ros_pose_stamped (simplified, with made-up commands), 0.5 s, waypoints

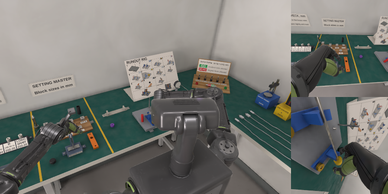R 594 -370 68, -14 -71 -68, 98 1 -21, 33, tips 15 14 124, 15 80 126, 6 43 74, -10 41 65, -21 39 59. L 498 221 203, 16 -61 -77, -97 -25 -1, 11, tips 15 -29 124, 15 -65 125, 7 -44 74, -10 -40 66, -21 -39 60. Base. Camera -264 292 882, 72 -40 -57, -48 -88 2
right_pose: {position: {x: 0.5944, y: -0.3700, z: 0.0677}, orientation: {x: 0.615, y: 0.682, z: -0.340, w: 0.204}}
right_gripper: {position: 0.0326}
right_thumb: {thumb_x: 0.0151, thumb_y: 0.0138, thumb_z: 0.1241}
right_index: {index_x: 0.0152, index_y: 0.0795, index_z: 0.1256}
right_middle: {middle_x: 0.0065, middle_y: 0.0432, middle_z: 0.0739}
right_ring: {ring_x: -0.0097, ring_y: 0.0409, ring_z: 0.0648}
right_little: {little_x: -0.0211, little_y: 0.0386, little_z: 0.0589}
left_pose: {position: {x: 0.4975, y: 0.2209, z: 0.2032}, orientation: {x: 0.743, y: -0.578, z: 0.268, w: 0.203}}
left_gripper: {position: 0.0109}
left_thumb: {thumb_x: 0.0147, thumb_y: -0.0285, thumb_z: 0.1241}
left_index: {index_x: 0.0153, index_y: -0.0650, index_z: 0.1253}
left_middle: {middle_x: 0.0066, middle_y: -0.0438, middle_z: 0.0740}
left_ring: {ring_x: -0.0098, ring_y: -0.0405, ring_z: 0.0657}
left_little: {little_x: -0.0215, little_y: -0.0388, little_z: 0.0595}
base: {forward: 0.0000, left: 0.0000, turn_left: 0.000}

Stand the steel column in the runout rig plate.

right_pose: {position: {x: 0.5934, y: -0.3696, z: 0.0924}, orientation: {x: 0.616, y: 0.683, z: -0.336, w: 0.201}}
right_gripper: {position: 0.0329}
right_thumb: {thumb_x: 0.0147, thumb_y: 0.0139, thumb_z: 0.1241}
right_index: {index_x: 0.0152, index_y: 0.0799, index_z: 0.1255}
right_middle: {middle_x: 0.0065, middle_y: 0.0433, middle_z: 0.0741}
right_ring: {ring_x: -0.0097, ring_y: 0.0399, ring_z: 0.0658}
right_little: {little_x: -0.0207, little_y: 0.0386, little_z: 0.0591}
left_pose: {position: {x: 0.4976, y: 0.2207, z: 0.2033}, orientation: {x: 0.743, y: -0.578, z: 0.268, w: 0.203}}
left_gripper: {position: 0.0111}
left_thumb: {thumb_x: 0.0146, thumb_y: -0.0290, thumb_z: 0.1244}
left_index: {index_x: 0.0149, index_y: -0.0650, index_z: 0.1254}
left_middle: {middle_x: 0.0066, middle_y: -0.0437, middle_z: 0.0734}
left_ring: {ring_x: -0.0098, ring_y: -0.0406, ring_z: 0.0654}
left_little: {little_x: -0.0213, little_y: -0.0389, little_z: 0.0596}
